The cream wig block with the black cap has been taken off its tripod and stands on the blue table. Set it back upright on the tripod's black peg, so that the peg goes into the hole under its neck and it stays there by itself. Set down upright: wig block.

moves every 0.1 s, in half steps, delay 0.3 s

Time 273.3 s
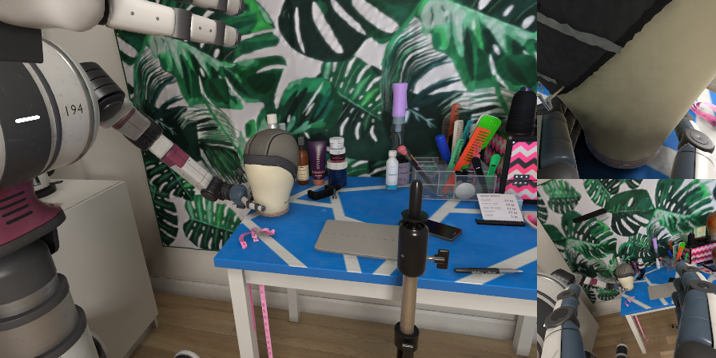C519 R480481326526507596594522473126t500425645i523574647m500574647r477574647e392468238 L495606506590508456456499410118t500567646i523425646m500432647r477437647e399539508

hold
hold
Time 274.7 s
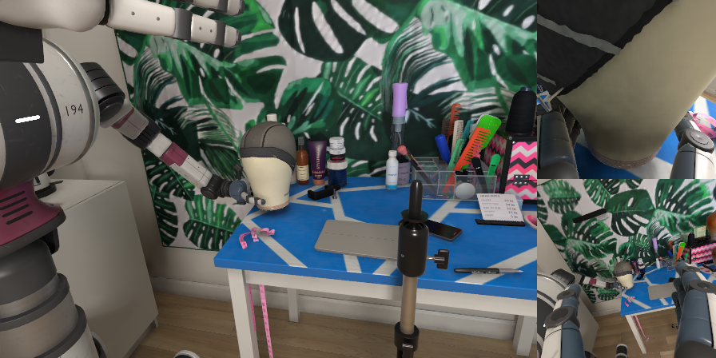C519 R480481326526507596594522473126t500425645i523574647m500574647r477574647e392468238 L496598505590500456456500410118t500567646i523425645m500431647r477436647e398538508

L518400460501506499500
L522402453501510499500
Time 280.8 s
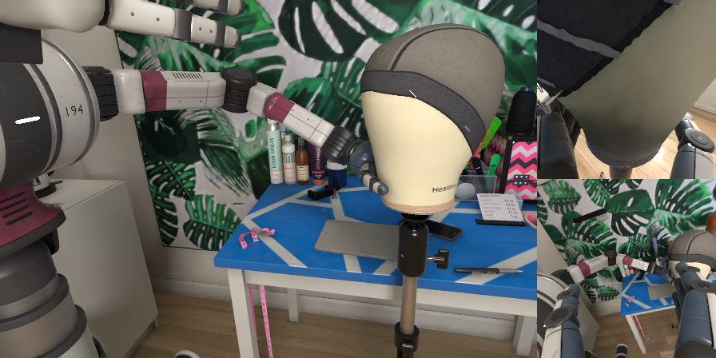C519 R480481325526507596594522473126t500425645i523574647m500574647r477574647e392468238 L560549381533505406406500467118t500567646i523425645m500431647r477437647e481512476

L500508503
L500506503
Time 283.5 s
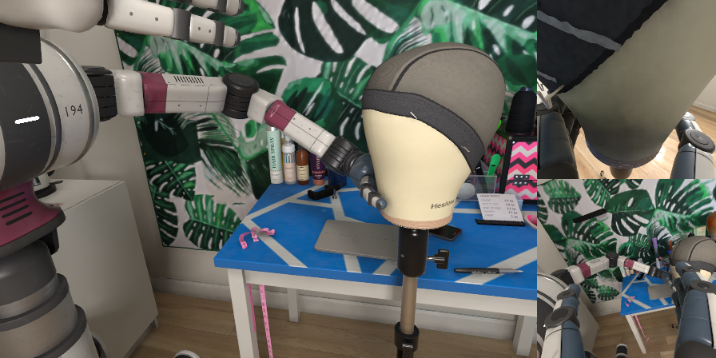C519 R480481325526507596594522473126t500425645i523574647m500574647r477574647e392468238 L561554381533505406406500467124t500570645i523423644m500429647r477434647e481516475

Li500500501
Li500504503
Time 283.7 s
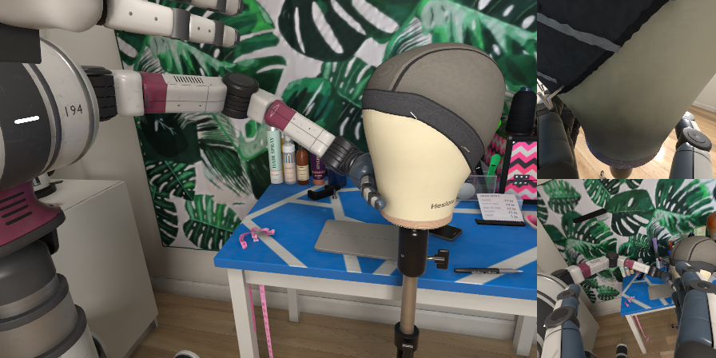C519 R479481325526507596594521473126t500425645i523574647m500574647r477574647e392468238 L560554381533505406406500467126t500573645i523420642m500427646r477431647e481516475

Li500505503
hold
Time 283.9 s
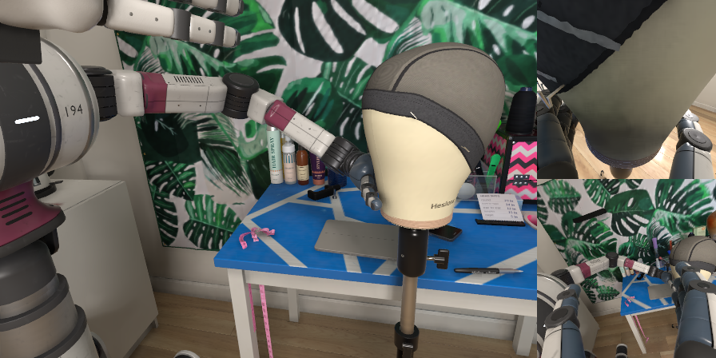C519 R480481325526507596594522473126t500425645i523574647m500574647r477574647e392468238 L560555381533505406406500467126t500578644i523417641m500423645r477425645e481516475

L497500503t500504498i500498499m500496498r500496498
L496500513t500505497i500495497m500494497r500494496
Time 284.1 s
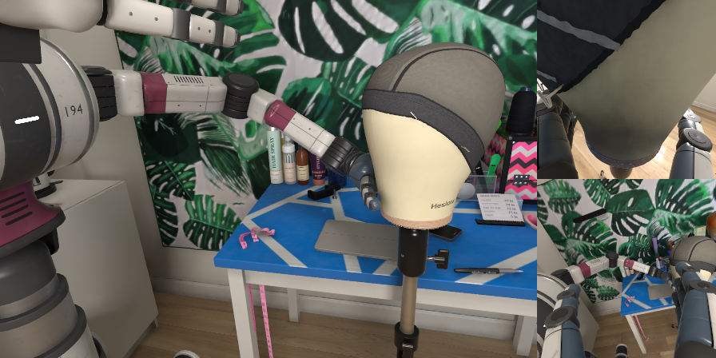C519 R479481325526507596594522473126t500425645i523574647m500574647r477574647e392468238 L560555381533505406406500467126t500580642i523419643m500422644r477422645e481516475

L492500526m500495497
L487498540t500503498
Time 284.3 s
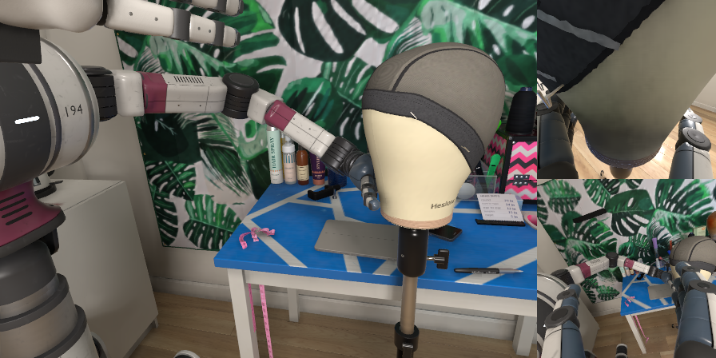C519 R480481325526507596594522473126t500425645i523574647m500574647r477574647e392468238 L560555381533505406406500467126t500581642i523421644m500422644r477422644e481516475

L482498557
L474500574t500501499
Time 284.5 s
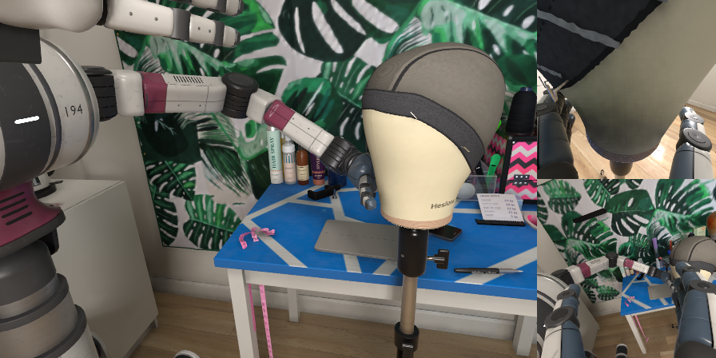C519 R480481325526507596594522473126t500425645i523574647m500574647r477574647e392468238 L560555383533505406406500467126t500584641i523418642m500418642r477418642e481516475

L472500586
L472500583500502500500
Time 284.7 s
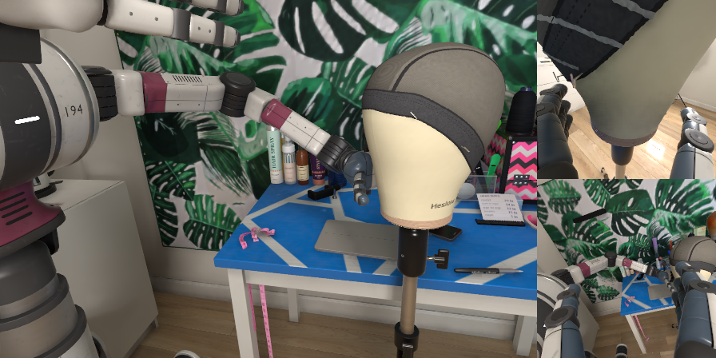C519 R480481325526507596594522473126t500425645i523574647m500574647r477574647e392468238 L558555388533505406406500467126t500585640i523416641m500416641r477416641e479515478

L477500572
L482500554
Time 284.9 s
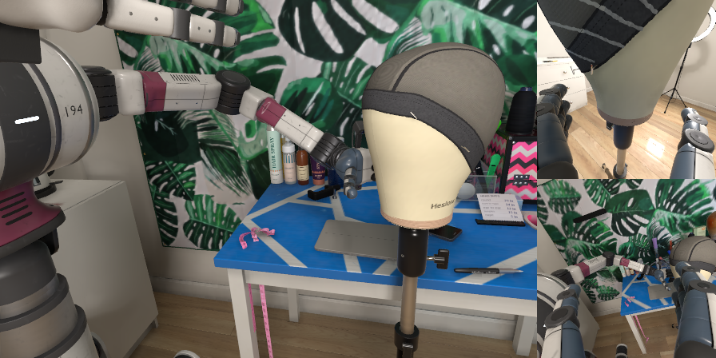C519 R480481325526507596594522473126t500425645i523574647m500574647r477574647e392468238 L555555396534505406406500466126t500585639i523416641m500416641r477416641e475514484

L486500539
L494500519
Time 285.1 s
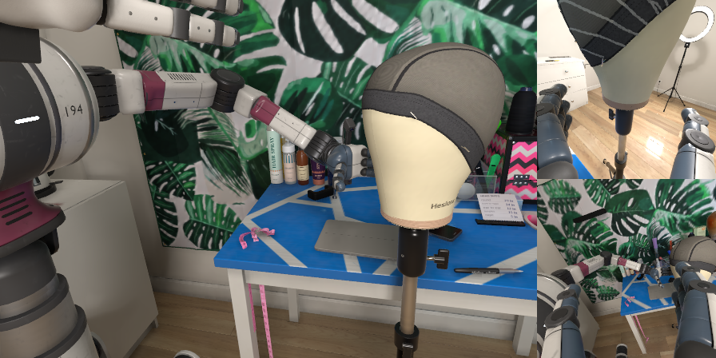C519 R479481325526507596594521473126t500425645i523574647m500574647r477574647e392468238 L552555405533505406406500467126t500585639i523416641m500416641r477416641e471513489

hold
L500500500
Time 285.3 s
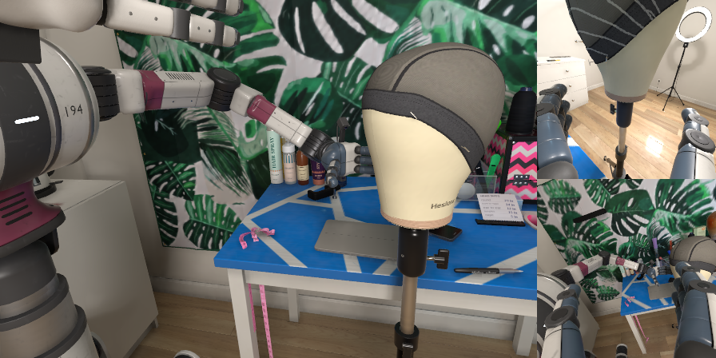C519 R479481325526507596594521473126t500425645i523574647m500574647r477574647e392468238 L550555411533505406406500467126t500585639i523416641m500416641r477416641e468512492

L500500500
hold
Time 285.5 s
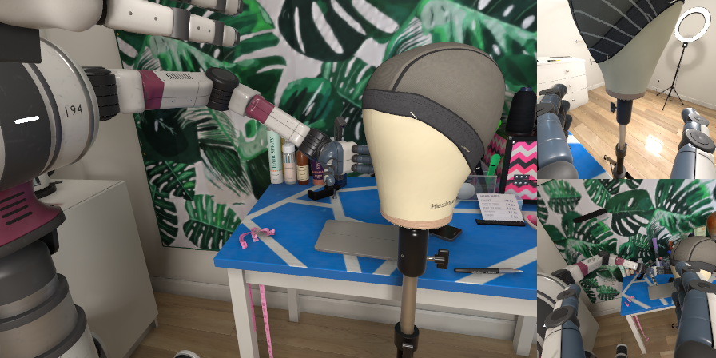C519 R479481325526507596594521473126t500425645i523574647m500574647r477574647e392468238 L550555412533505406406500467126t500586639i523416641m500416641r477416641e467512493

hold
hold
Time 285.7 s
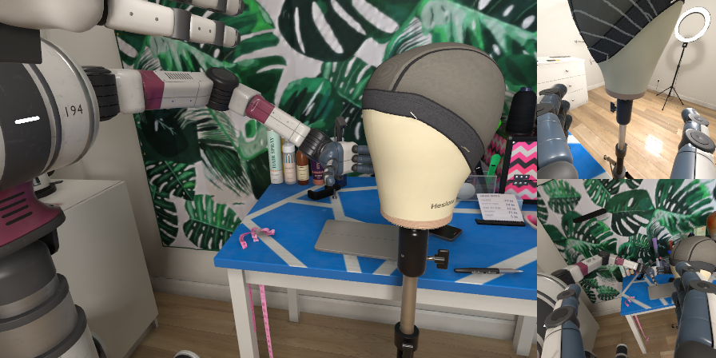C519 R480481325526507596594522473126t500425645i523574647m500574647r477574647e392468238 L550555412533505406406500467126t500586639i523416641m500416641r477416641e467512493

hold
hold
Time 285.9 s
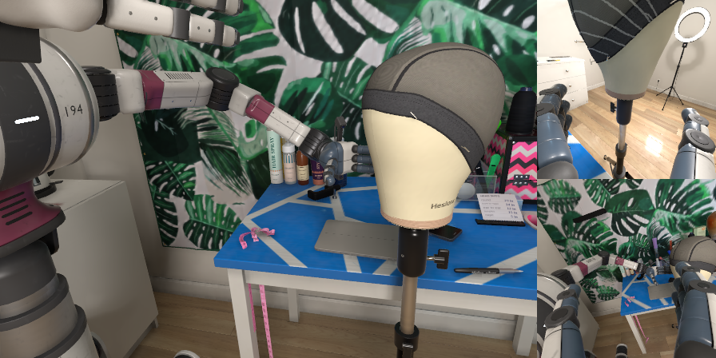C519 R479481325526507596594521473126t500425645i523574647m500574647r477574647e392468238 L550555412533505406406500467126t500586639i523416641m500416641r477416641e467512493

hold
hold
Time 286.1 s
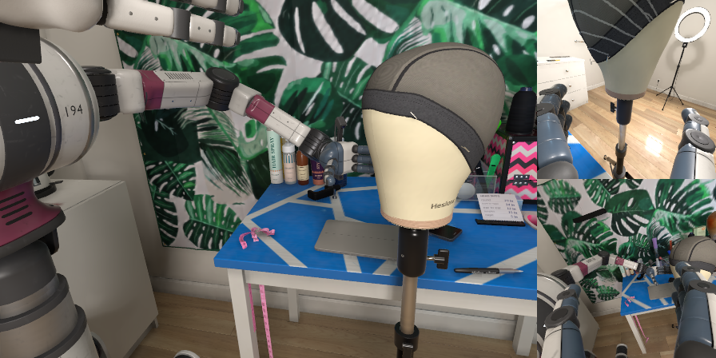C519 R480481325526507596594521473126t500425645i523574647m500574647r477574647e392468238 L550555412533505406406500467126t500586639i523416641m500416641r477416641e467512493

hold
hold
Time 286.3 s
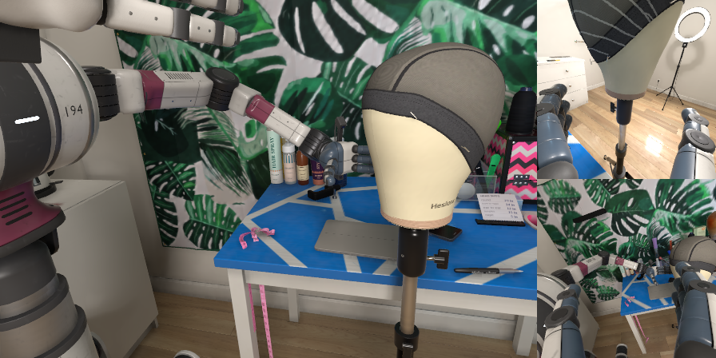C519 R479481325526507596594521473126t500425645i523574647m500574647r477574647e392468238 L550555412533505406406500467126t500586639i523416641m500416641r477416641e467512493

done
